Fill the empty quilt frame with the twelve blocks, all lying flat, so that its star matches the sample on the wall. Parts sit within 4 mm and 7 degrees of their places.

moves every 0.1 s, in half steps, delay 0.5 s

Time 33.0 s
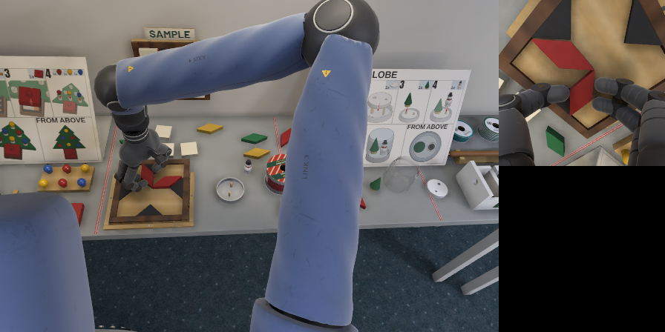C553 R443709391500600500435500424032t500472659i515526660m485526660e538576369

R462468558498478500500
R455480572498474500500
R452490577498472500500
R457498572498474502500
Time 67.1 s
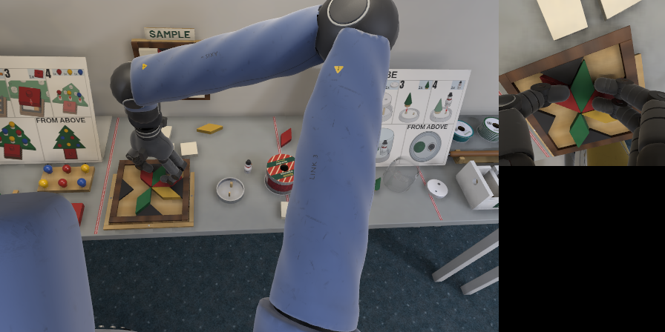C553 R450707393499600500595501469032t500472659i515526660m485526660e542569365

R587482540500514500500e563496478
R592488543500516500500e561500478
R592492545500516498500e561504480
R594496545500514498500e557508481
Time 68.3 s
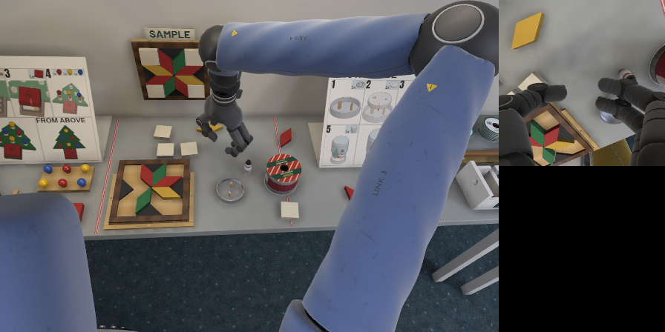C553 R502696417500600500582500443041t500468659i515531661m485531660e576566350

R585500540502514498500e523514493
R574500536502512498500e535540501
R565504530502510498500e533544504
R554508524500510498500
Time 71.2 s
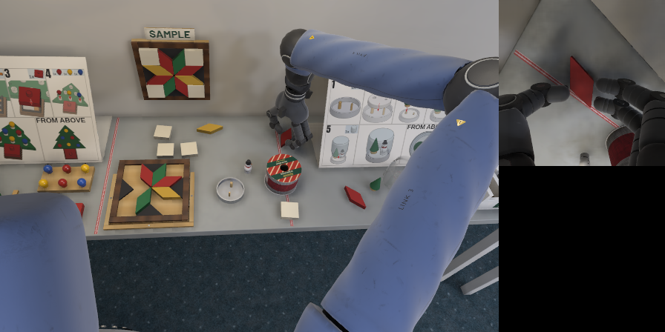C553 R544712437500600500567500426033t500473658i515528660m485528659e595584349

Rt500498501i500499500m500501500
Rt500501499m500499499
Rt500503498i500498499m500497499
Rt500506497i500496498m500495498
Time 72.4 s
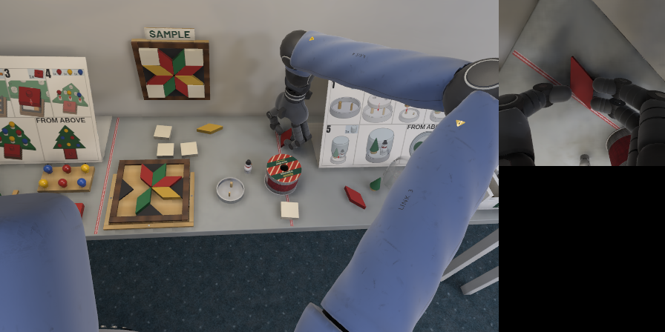C553 R544712437500600500567500426027t500474658i515524660m485524660e595584349

R445448470500508500500e483472497
R425456460498512500500e482480501
R415470453498514500500e481490508
R409480451500516500500e478494512
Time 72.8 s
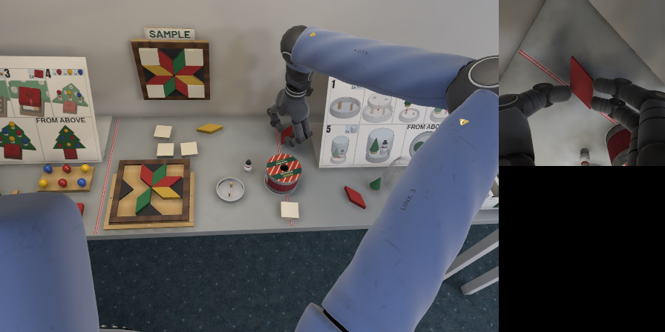C553 R542706436500600500567501425027t500474659i515524660m485523660e595581347

R404490447500516500500e475498517
R402494446498516500500e471502520
R402498446498516500500e468504523
R404498445498516500500e466506525
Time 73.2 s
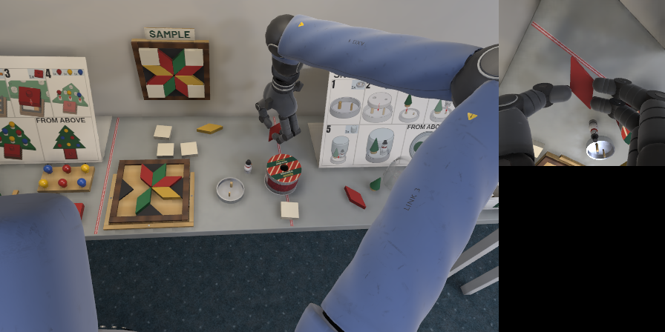C553 R528697429500600500560501420027t500474659i515524660m485523660e592575347

R404498445498516500500e462506526
R402498448500516502500e458506526
R402498448500516502500e456506527
R404498447498516500500e450504528
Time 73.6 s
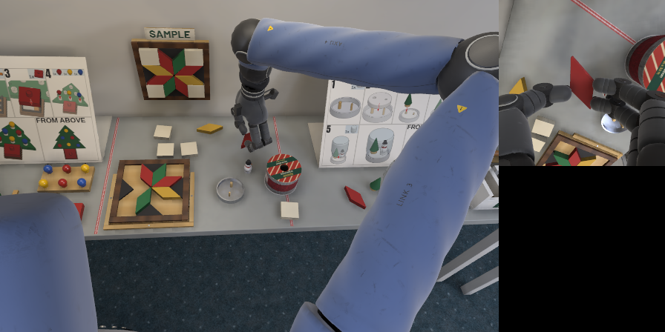C553 R505696416500600501549500413027t500474659i515524660m485523660e585574350

R404498445498516500500
R402498446498516502500
R404498445500516502500
R404500447500516500500
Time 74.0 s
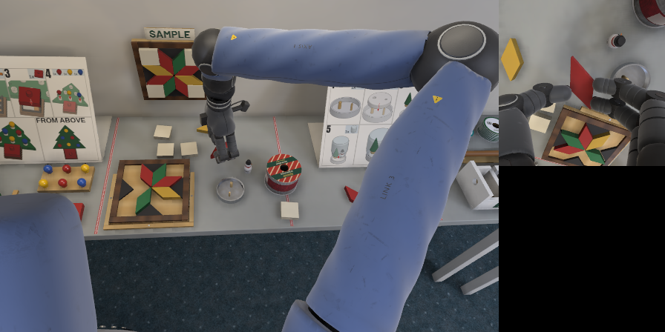C553 R484696405500600501537501407027t500474659i515524660m485523660e576574356

R404500447498514500500e428504526
R404504447498514500500e427506524
R411506452500514500500e431512524
R420510457500514502500e437516522
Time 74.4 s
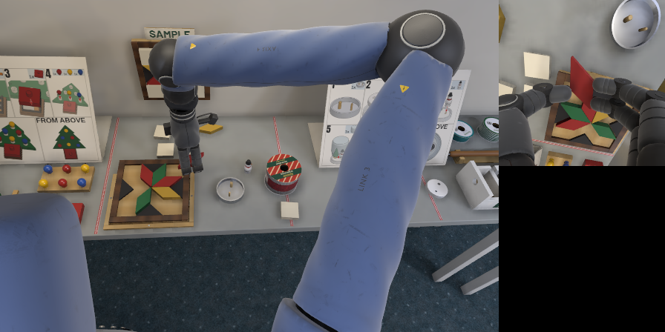C553 R466696395500600501527501404027t500474659i515524660m485523660e563575362

R434516464500512502500
R449520469500508502500
R466522480498504500500
R482520489498502500500
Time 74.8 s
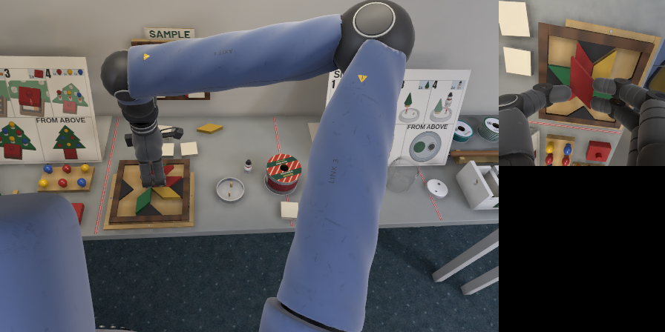C553 R446697384501600500516500401027t500474659i515524660m485523660e546576367

R491512496
hold
hold
hold
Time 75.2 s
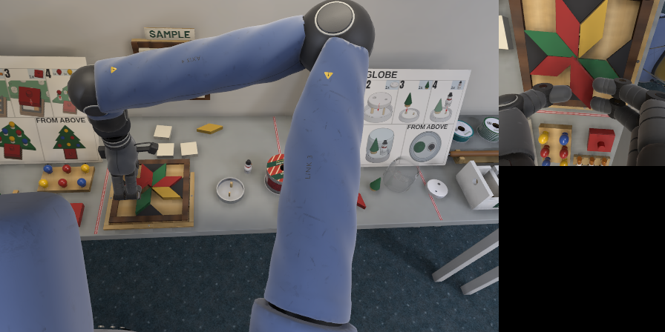C553 R435701378500600500510500400027t500474659i515524660m485523660e536579371

hold
hold
R500500498
hold
hold
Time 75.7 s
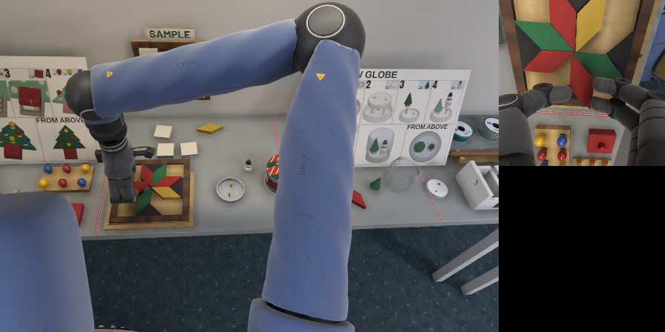C553 R434703378500600500509500400027t500474659i515524660m485523660e535580371

hold
R500500498
R500506498
R498510498
R498510498
R498508498
R499506496
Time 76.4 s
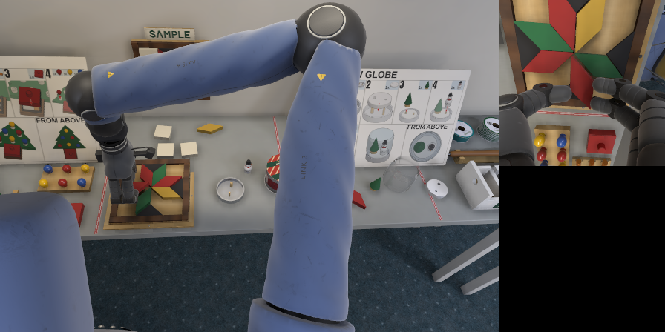C553 R434703378500600500509500400027t500474659i515524660m485523660e535581372

R501504496
R502504498
R500504498
R498504498
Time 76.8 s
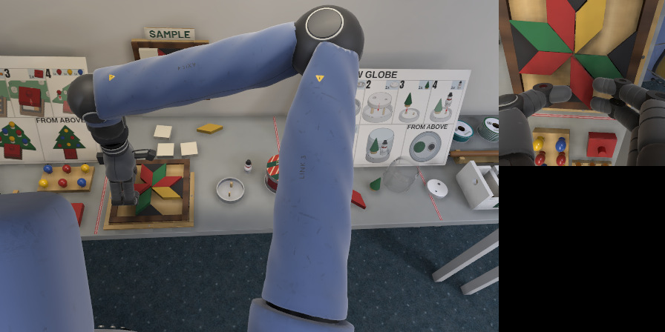C553 R434706378500600500509500400027t500474659i515524660m485523660e535582372

R498504498t500503498i500498499m500498499
Rt500500499i500499500m500499500
Rt500498500i500502500m500502500
Rt500497500i500503500m500503500
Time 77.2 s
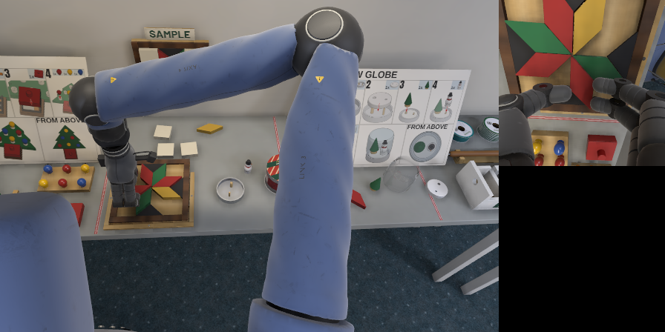C553 R434707377500600500509500400027t500474659i515524660m485523660e535583373

hold
Rt500499500
hold
hold
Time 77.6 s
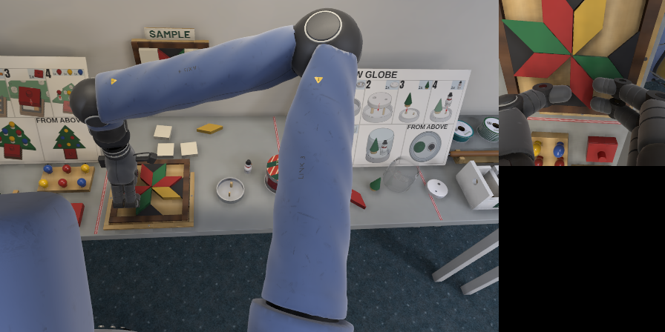C553 R434708377500600500509500400028t500474658i515524660m485524660e535584373

R500484498
R504466499502502500500t500497500i500504500m500504500
R516452499t500496500m500505500
R531446500500504500500i500504500e538464476
R557448501500508500500
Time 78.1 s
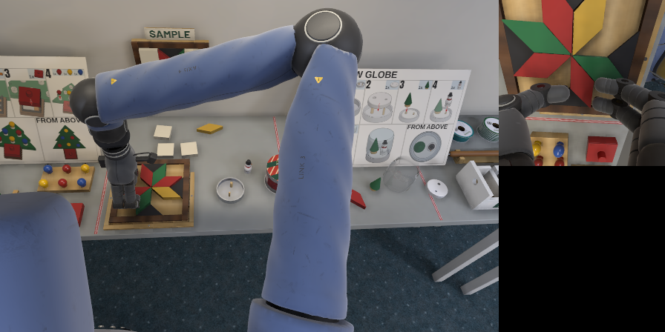C553 R434708377500600500509500400032t500472658i515526660m485526660e535584373

R580456503500510500500
R596470502498512500500
R602482502498512498500
R605490504500512498500e597496463
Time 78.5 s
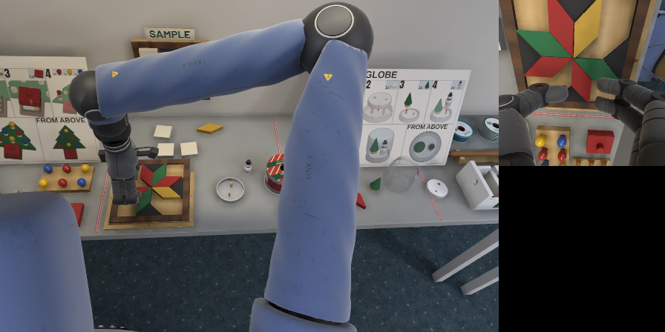C553 R438699377500600501508501400040t500468658i515530660m485530660e540577369

R603494504500512498500
R604496502500514498500e588482448
R605496504500514498500e579466438
R605496504500512498500e582480439
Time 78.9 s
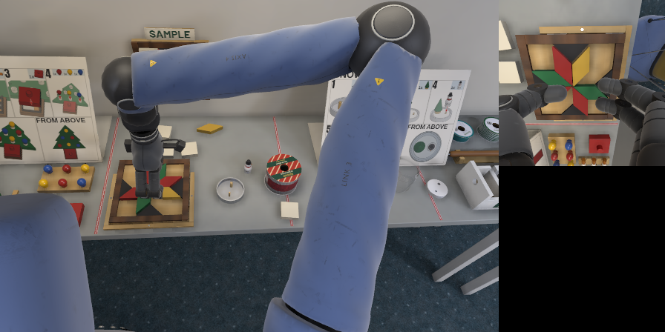C553 R461692378499600500498500400041t500468658i515531660m485531660e561575362

R604498502500512498500e589504446
R607498504500514498500e589514446
R607498506500514498500e587514442
R605498504500512498500e582514441
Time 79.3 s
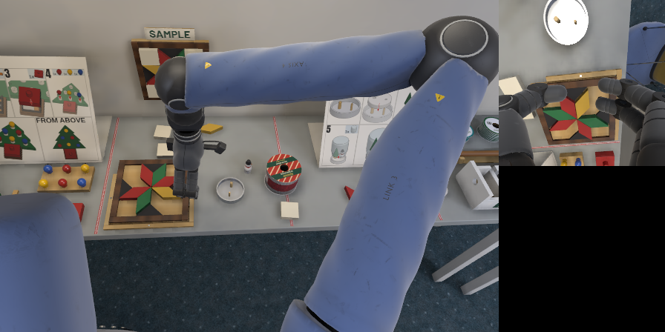C553 R481692379499600501489500401041t500468658i515531660m485531660e580570351

R604496502500512498500e576516440
R604496502500514498500e575518436
R605498504500514498500e571520435
R605496504502514498500e567520434
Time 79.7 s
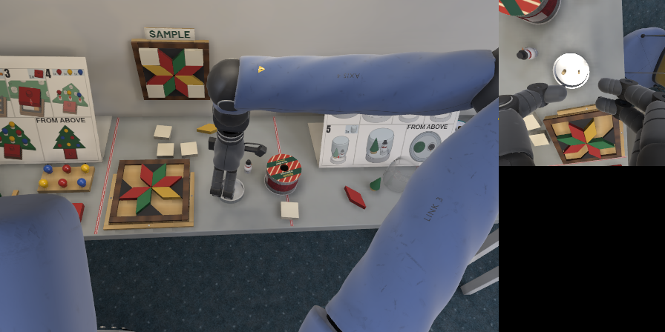C553 R505692380499600500479500402041t500468658i515531660m485531660e599572338

R605496504502512498500e554502430
R605498504500512498500e541486429
R605496504500514498500e542498433
R604496502500514498500e547516438
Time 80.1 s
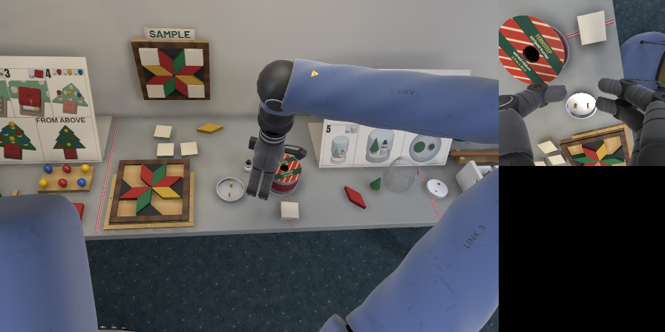C553 R528692380499600500470500405041t500468658i515531660m485531660e616575324

R607498504502514498500e546524442
R607500504502512498500e542526445
R605502504500512498500e537528450
R596504504499512496500e531528459
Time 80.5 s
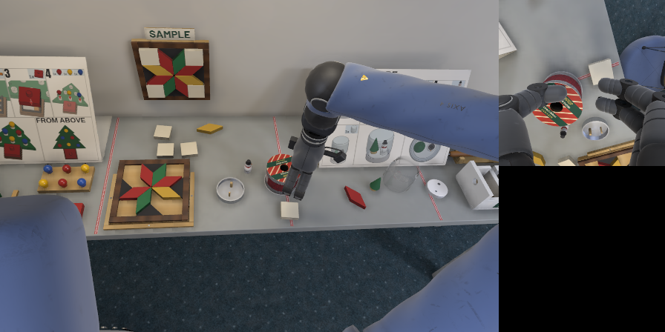C553 R552692381499600500461499408041t500468658i515531660m485531660e626575308

R586508503501512496500e526526466
R570514503502510498500e521524473
R553518502500508498500
R533520500
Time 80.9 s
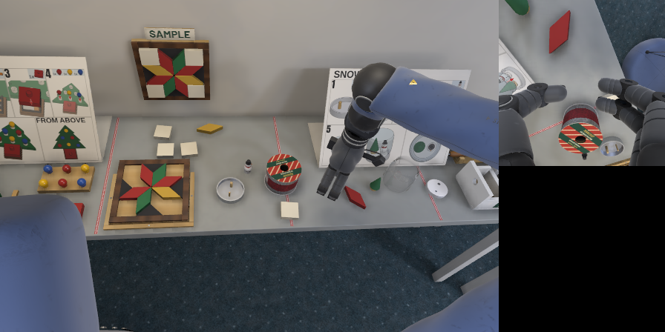C553 R578693382498600500451499413041t500468658i515531660m485531660e636580296

R516520501502502498500
hold
R500502498
hold
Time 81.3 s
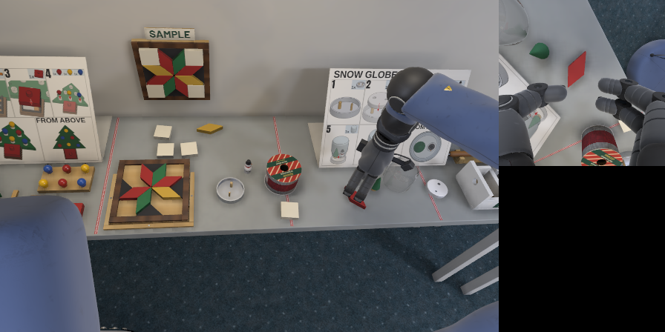C553 R592696382499600500446499416041t500468658i515531660m485531660e641585289

hold
R496510499t500503500i500496500m500496500
R496524499t500504500i500499500m500499500
R498536500t500503500i500497500m500497500
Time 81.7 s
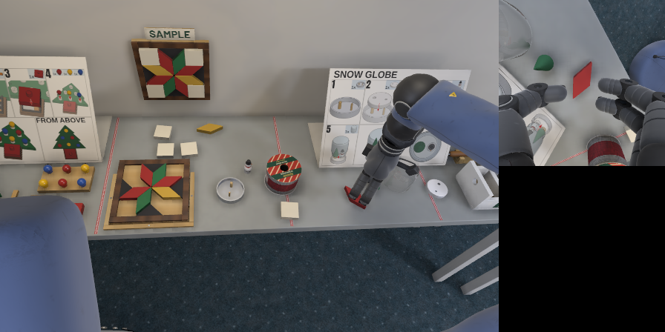C553 R594699383499600500445500416041t500468658i515531660m485531660e642587289

R498538500500502500500i500499500m500499500e502518512
R498536498t500503499i500498499m500498499e504518509
R496530499t500499500i500499500m500499500e503516507
R498520498t500501499i500497499m500497499
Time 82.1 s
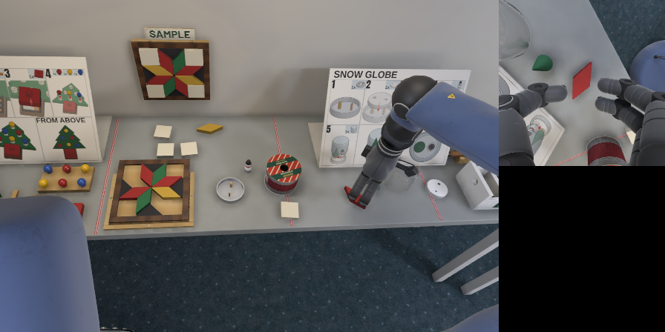C553 R594702383500600500445500416037t500470658i515529660m485529660e642588290

R498510498t500499501i500500501m500500501
R498502498t500499501
hold
R498498498t500504500i500496500m500496500
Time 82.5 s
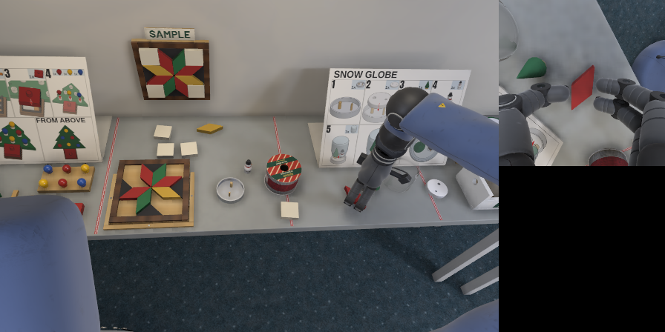C553 R594711383500600500444500417033t500472658i515528660m485528660e642591292

Rt500505500i500495500m500495500
Ri500495500m500495500
Rt500503500i500495500m500495500
Rt500500499i500499499m500498499
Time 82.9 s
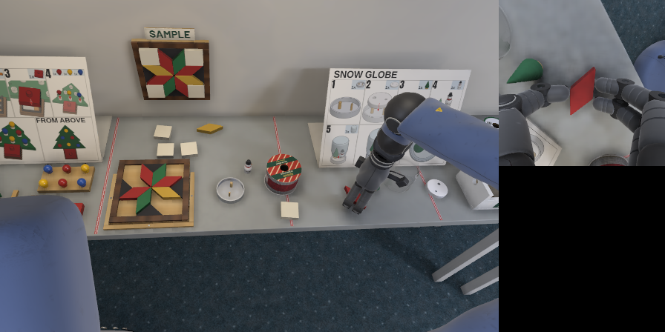C553 R594712383500600500445500417034t500471659i515527660m485527660e642592292

Rt500502498i500498498m500497498
Rt500505496i500497497m500496497
Rt500505497i500497498
Rt500506497i500495499m500495498
hold
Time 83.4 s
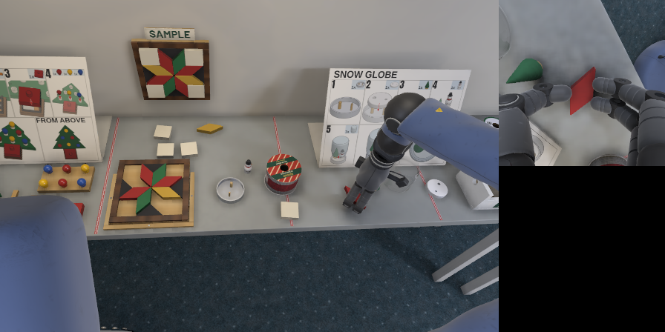C553 R594713383500600500445500417027t500474659i515523660m485523660e642592292

hold
hold
R498480498
R496464499
R485448497
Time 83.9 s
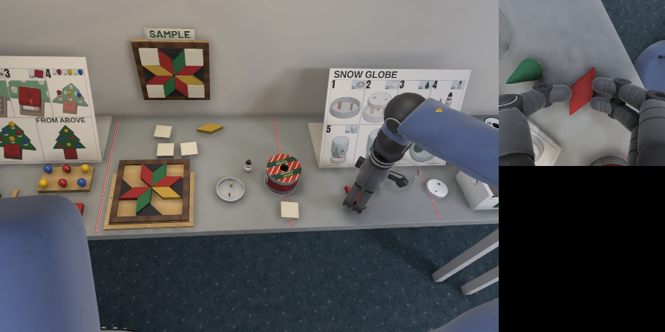C553 R594713383500600500445500417027t500474658i515523660m485523660e642592292

R475438495
R452434495e483466507
R429440493500502498500e475460519
R411452491e471464530
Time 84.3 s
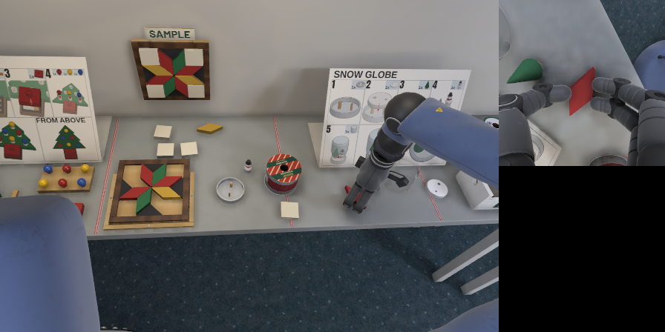C553 R594710383500600500445500417027t500474658i515523660m485523660e642591291

R400468489498502500500e471474538
R394480488498502502500e470478545
R392490489498504502500e467482549
R390494489e464484554
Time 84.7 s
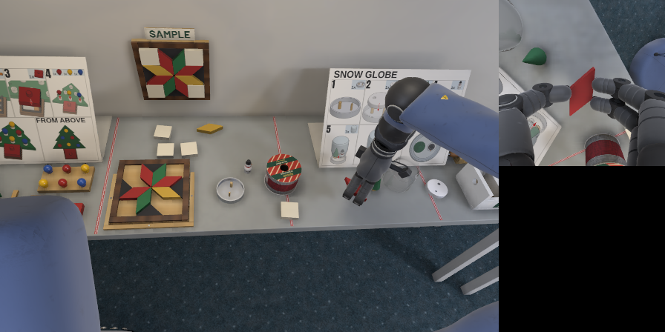C553 R586698382500600501444500417027t500474658i515523660m485523660e639584292

R389498487500502502500e460486555
R390498489500502502500e456486557
R390498489498502502500e453488560
R390498489498502502500e449488563
